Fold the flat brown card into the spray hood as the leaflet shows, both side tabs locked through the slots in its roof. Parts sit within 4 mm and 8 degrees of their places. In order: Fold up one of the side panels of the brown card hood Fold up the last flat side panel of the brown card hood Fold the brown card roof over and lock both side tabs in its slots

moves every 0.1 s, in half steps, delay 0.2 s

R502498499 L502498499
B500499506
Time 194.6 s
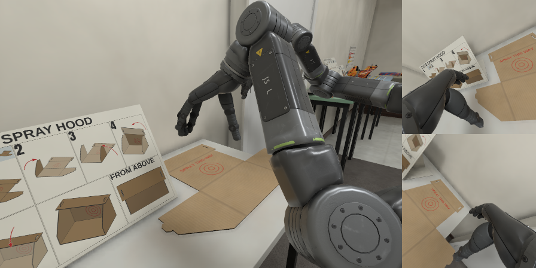C521 R554536445500600500410500543096t515488623i521606624m504606625r487607622l472604602e630530474 L506538359500600500590500457096t515512623i521394624m504394625r487393622l472396602e542547296

B501497520
B503494539
B504492553
B504491558
B504491555
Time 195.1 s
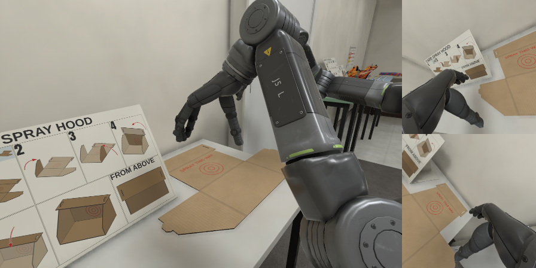C521 R545536436500600500406500534096t515488623i521606624m504606625r487607622l472604602e618530472 L506538346500600500594500466096t515512623i521394624m504394625r487393622l472396602e547547287

B503493544
B502496527
hold
hold
hold
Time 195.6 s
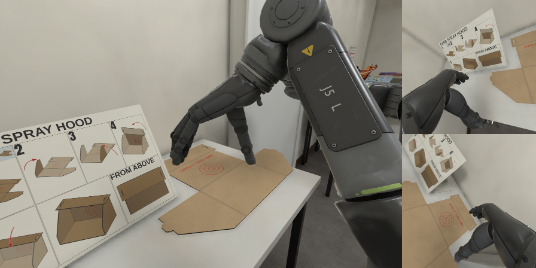C521 R534536423500600500402500521096t515488623i521606624m504606625r487607622l472604602e601530469 L507538329500600500598500479096t515512623i521394624m504394625r487393622l472396602e556547276

hold
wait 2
Li498500500m500512501r500507501l500501500
Li496500500m500543488r500533498l502518507
Li495500500m501558464r502561474l505549500
Lm502541455r502553453l507561474
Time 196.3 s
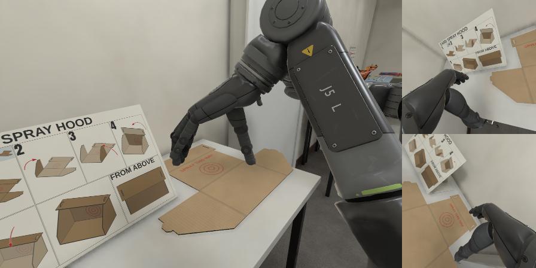C521 R534536423500600500402500522096t515488623i521606624m504606625r487607622l472604602e601530469 L507538329500600500598500478096t515512623i520394624m504403626r487399622l472398603e556547276

Li498500500m502517467r504527453l505541452
Lm501504487l503514463
Lm500502493r500501492l500500483
Lr500500498
Lm500500497r500500498l500499497
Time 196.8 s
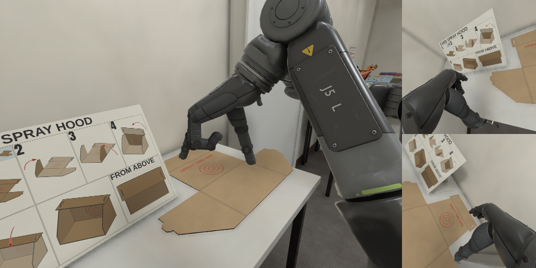C521 R534536424500600500402500522096t515488623i521606624m504606625r487607622l472604602e601530469 L507538329500600500598500478072t515512623i515395624m506456578r490460570l479462564e556547276

Ri498500500m500488501r500494501l500499500 Lr500500498
Ri496500500m500457488r500467498l502482507 Lr500500498
Ri495500500m501442464r502439474l505451500 Lr500500498
Rm502459455r502447453l507439474
Ri498500500m502483467r504473453l505459452
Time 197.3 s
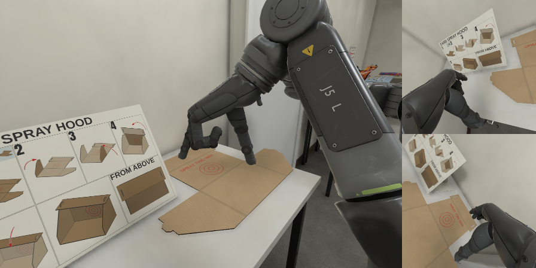C521 R534536423500600500402500522086t515488623i518605624m504573619r487582621l473592607e601530469 L507538329500600500598500478072t515512623i515394624m506456574r490460567l478461560e556547276

Rm501496487l503486463
Rm500498493r500499492l500500483
Rr500500498
R507508492498502500500t500505501i500495501m500500497r500500496l501501497e505500503 L495508503500504500500t500495501i500504501e501500496
R516532480496506501500t500510502i500490502e512502510 L479528515500510500500t500490502i500510502e503498487
